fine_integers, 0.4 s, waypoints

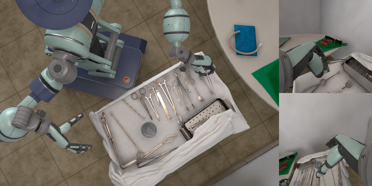R 238 -437 466, 68 43 -59, 48 -87 -8, 96, tips 15 -12 123, 21 106 124, 4 106 125, -13 107 122. L 695 -44 121, 49 -44 -75, -82 -53 -22, 0, tips 18 -36 106, 19 -54 108, 7 -45 63, -10 -43 55. Camera 421 -332 1525, -2 8 -100, 97 26 0
23834,-43722,46593,-24970,-5910,-12308,9600,1494,-1205,12306,2112,10565,12424,396,10633,12532,-1254,10669,12163,69527,-4414,12102,24271,-14414,10361,0,1809,-3557,10639,1910,-5396,10837,659,-4463,6306,-1003,-4333,5529

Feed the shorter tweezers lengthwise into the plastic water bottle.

30235,-47706,39779,-23775,-8174,-11250,9600,1492,-1201,12307,2112,10562,12425,393,10631,12533,-1256,10666,12164,69959,-7986,15108,21299,-17343,12851,0,1896,-4105,10377,1940,-4970,10504,660,-4465,6298,-1000,-4288,5567
